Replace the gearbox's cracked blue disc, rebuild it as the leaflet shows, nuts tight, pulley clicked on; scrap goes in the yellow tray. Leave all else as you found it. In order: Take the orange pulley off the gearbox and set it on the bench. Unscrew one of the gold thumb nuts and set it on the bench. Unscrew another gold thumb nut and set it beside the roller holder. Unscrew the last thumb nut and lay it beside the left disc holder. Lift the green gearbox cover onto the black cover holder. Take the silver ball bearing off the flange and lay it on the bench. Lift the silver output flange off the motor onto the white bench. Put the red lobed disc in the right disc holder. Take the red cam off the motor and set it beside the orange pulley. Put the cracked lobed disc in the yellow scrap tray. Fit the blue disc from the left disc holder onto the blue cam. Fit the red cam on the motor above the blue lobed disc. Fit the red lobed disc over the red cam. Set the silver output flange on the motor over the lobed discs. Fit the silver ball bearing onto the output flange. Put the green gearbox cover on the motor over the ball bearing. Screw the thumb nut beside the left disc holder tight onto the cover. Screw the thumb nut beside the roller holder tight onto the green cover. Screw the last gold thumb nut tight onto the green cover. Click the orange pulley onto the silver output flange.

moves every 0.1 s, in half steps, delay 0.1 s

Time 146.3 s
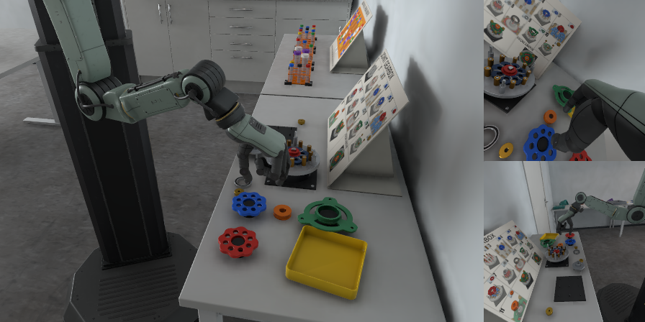C533 R511621427500600499598500481032t520520649i520590650m508553589r486549579e409589468

R551480602t500502500i500497500
R551482600t500503500
R548488595t500503500
R544492587t500501500i499500500
R538494571
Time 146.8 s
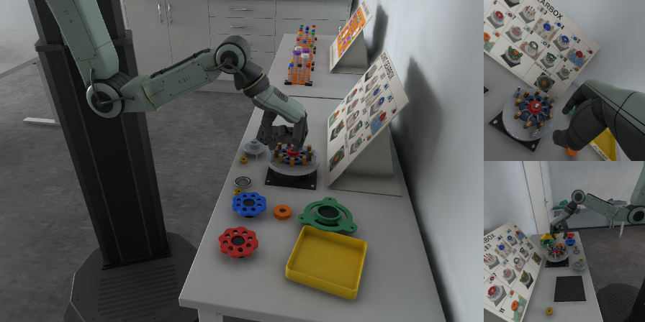C533 R525616454500600499598500481024t520526649i520586650m508553589r486549579e416588471

R527500554t500504499i500496499
R518504535t500501500i500499500
R510506519t500502500i500498500
R504504507t500505499i501495499m500500498r500500498
Rt500499500i500500501m500500501r500500501
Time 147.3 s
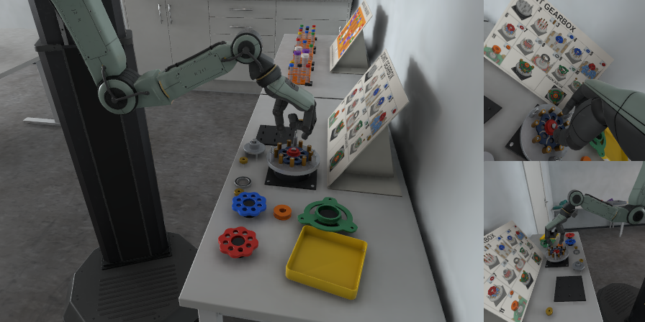C533 R532616468500600499598500481022t520528648i520585650m508553589r486549579e421587474

R498500500500502500500i500501500m500500501
Ri499503501
hold
hold
hold
R500512500
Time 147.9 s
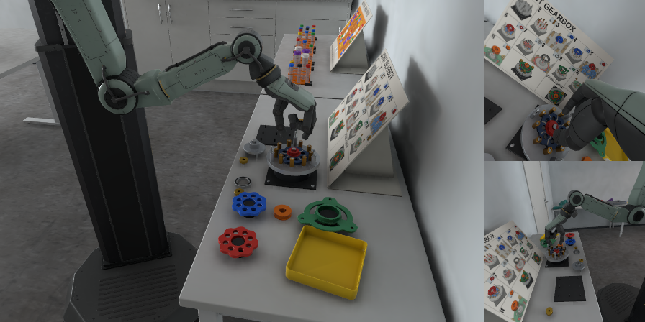C533 R532617468500600500598500480023t520527648i520585650m508553589r486549580e421587474

R500524498
R500532498
R500534500
R500532500
R500528500
